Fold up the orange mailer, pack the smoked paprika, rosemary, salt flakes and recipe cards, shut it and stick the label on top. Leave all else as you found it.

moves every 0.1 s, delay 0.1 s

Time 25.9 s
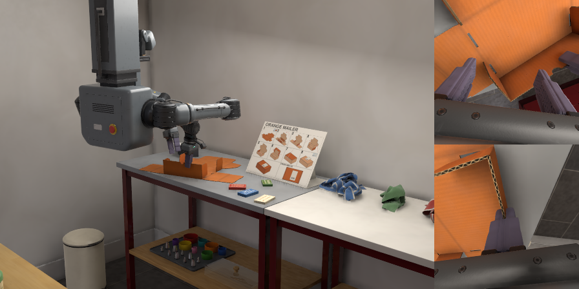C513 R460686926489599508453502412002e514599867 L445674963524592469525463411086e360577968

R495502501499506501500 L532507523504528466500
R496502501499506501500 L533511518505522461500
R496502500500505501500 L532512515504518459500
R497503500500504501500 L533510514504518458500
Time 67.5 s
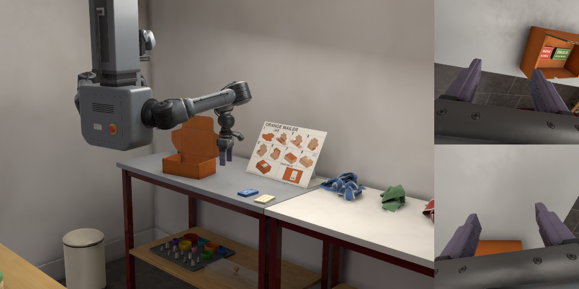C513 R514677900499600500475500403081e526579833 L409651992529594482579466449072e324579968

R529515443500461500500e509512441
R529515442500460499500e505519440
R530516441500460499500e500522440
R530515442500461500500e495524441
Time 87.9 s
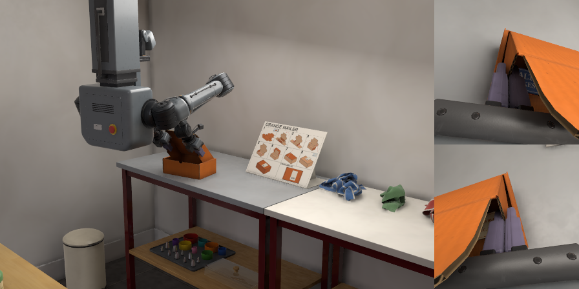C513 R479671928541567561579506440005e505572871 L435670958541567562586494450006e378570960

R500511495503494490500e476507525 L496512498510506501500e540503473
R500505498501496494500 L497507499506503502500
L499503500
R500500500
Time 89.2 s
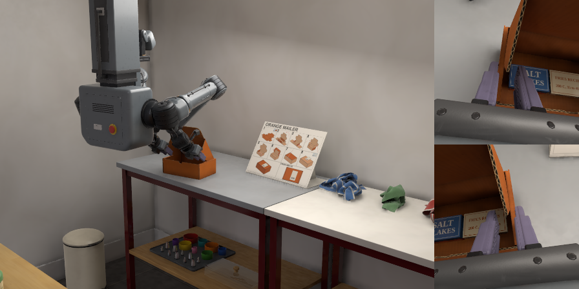C513 R479675927544559567584499446026e497576880 L433674957545559567583501444026e394571950

R492484480486500509500e521470467 L487486486488500509500
R508484471483498509500e535467444 L478485492487502510500
R526489469483495508500e547479422 L471488502488504511500e426484529
R531493483490488506500e551501412 L474490509489507510500e416500530
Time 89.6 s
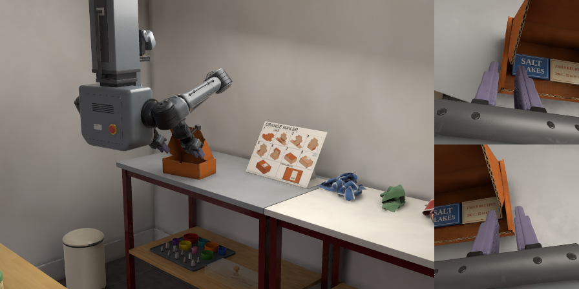C513 R481669917536576554585497448026e511564858 L426669954537574556582503442026e371562959

R528494502499482504500e545519413 L480489512491510507500e417505522
R528495511504480503500e533528419 L483489513493511506500e427504511
R527496515506480506500e523532426 L486487513493514507500e431505504
R524499521509479514500e516543434 L491479513490522507500e427507497
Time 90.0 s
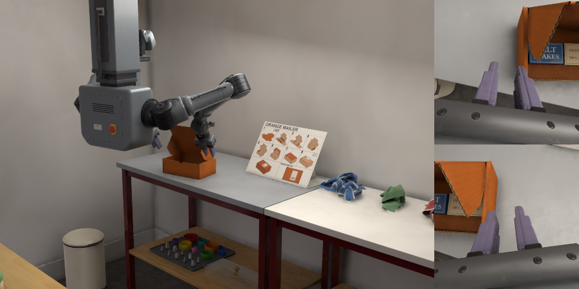C513 R493666918516579559596502471026e526575823 L417664959535584541572504430026e338564965

R522502527511478521500e511550450 L495471513488529506500e431514494
R518505528512481530500e506546476 L503464504485523498500e445518493
R512507526511485538500 L512460492482511489500
R508508525509487542500 L518457483479501484500
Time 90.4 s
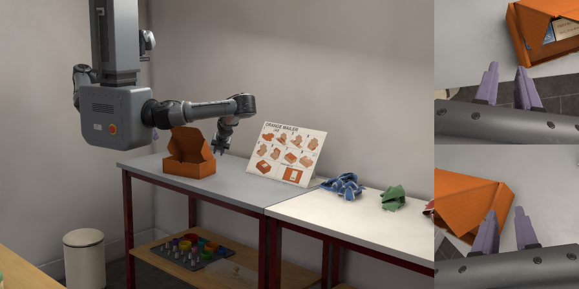C513 R501667929470565569592540502026e529593812 L417651962544589510545488412026e313570961

R508507525508487542500 L521456478477495481500
R508506523507487539500 L522458477478493480500
R506506519506489535500 L520463479480493482500
R506506518506490532500 L518466481482494484500e486511495
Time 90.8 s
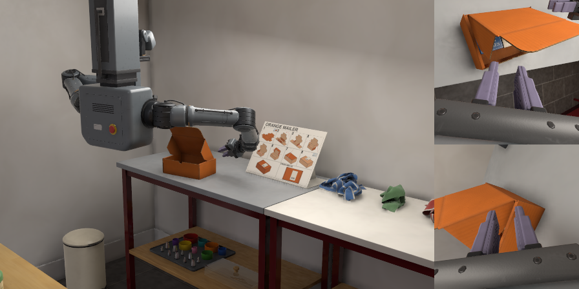C513 R505669940428527565552582523026e527614829 L426632952567573488541449424026e303577959

R506506515505492528500 L515471484485495486500e489508496
R502505508502495517500 L509482491491497492500
hold
L501500499499500499500
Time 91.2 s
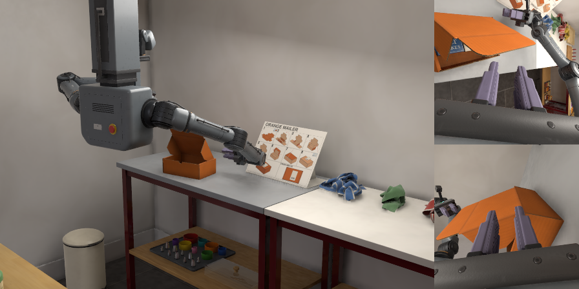C513 R508671944418499557521592532026e520631839 L431622947578559480536431437026e300579958

hold
R499501500
hold
hold
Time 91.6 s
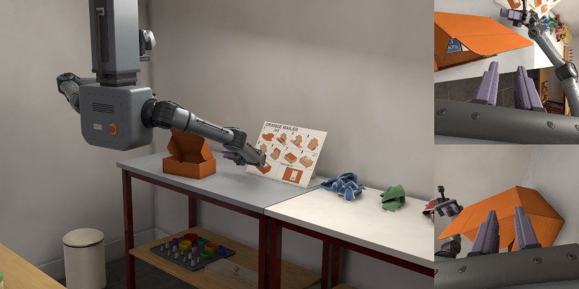C513 R507671944418498558521593532026e520631839 L431622947579558480535430437026e300579958

R499501500
hold
hold
hold
R491500508500498499540 L512502492
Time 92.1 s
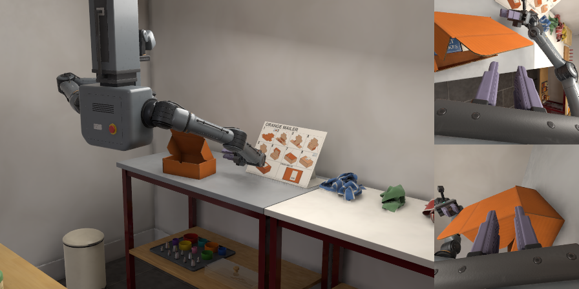C513 R507671944418498558520593532026e520631839 L431622947579558480535430437026e300579958

R480500515500496499540 L524503485500499500500
R471499521500495498540 L528503483
R466501522499494498540 L528502483
R461501524499493498540 L528503484500499500500e534487509
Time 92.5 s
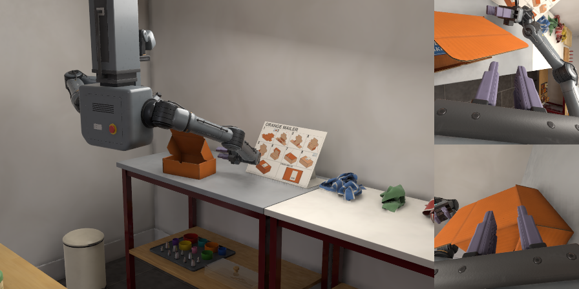C513 R496671952414501551520592533047e517630848 L442623940579558481536431438026e313575963

R460501524498493497539 L528505485e533488508
R463502519498493497500 L528508486e535492507
R469502513499494497500 L527509489e534495506
R480503505499496498500 L518511497
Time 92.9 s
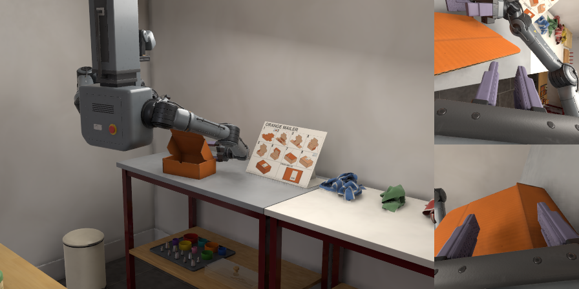C513 R481672960410505543520592533086e513629857 L453626935579558481537431438026e324571965

R491502498 L508511503
R497502496 L502509504
R499501498501499499500 L500508501
R499501498504498496500 L495514494502500499500
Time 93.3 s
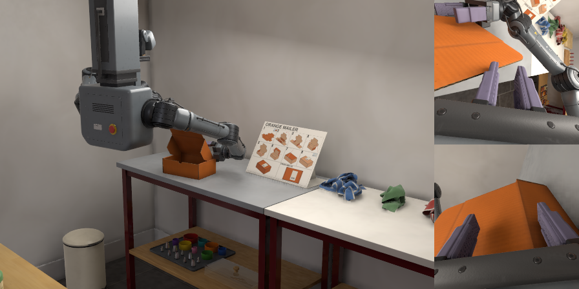C513 R477673960409506540521592534086e512628859 L457630935579558481536430438025e330572967

R498501497506497494500 L490522486504500498500
R498501496507496493500 L487528480506500496500
R498501495507495493500 L487533479509499495500
R497501495506496494500 L488538482510499494500e504526506
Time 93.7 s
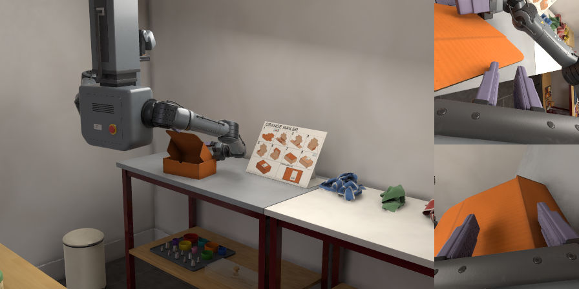C513 R477673959408512536528585545087e513625860 L451640927582555486532434432025e329579969

R497501495504497495500 L491541486511500493500e504535507
R497501496502497496500 L496540495512499492500e504543506
R497501496501497498500 L501537503512499492500e503544504
L505534510511499494500
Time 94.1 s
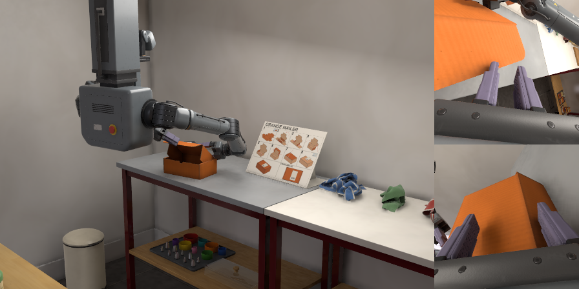C513 R476673958408516535533580550087e513623861 L449654922587548493526442423026e330591971

L508531515508499496500
R498501498500499499500 L511525518499500501500
R498501498502498498500 L511519518490500506500
R497502497504497495500 L507515513484499510500
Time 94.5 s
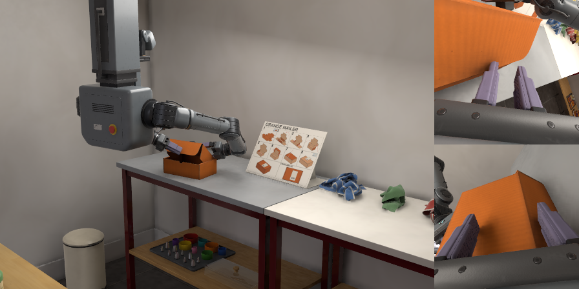C513 R476673958407517534533579552086e514622861 L453666928588547495525444421026e332602971

R497502496505497493500 L503513506483499512500
R498501497504497495500 L500508503489500509500
Le504494501
hold
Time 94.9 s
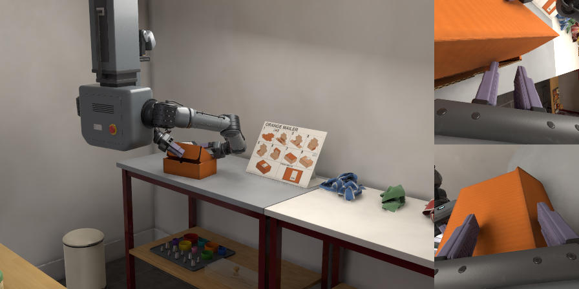C513 R475674957408522531537572558086e514619861 L454670930582555485533433433026e335599972

hold
R500501498503499496500 L500507501495500503500
R500502496506499492500 L500512500491501506500
R500503496508499491500 L499514499491501506500
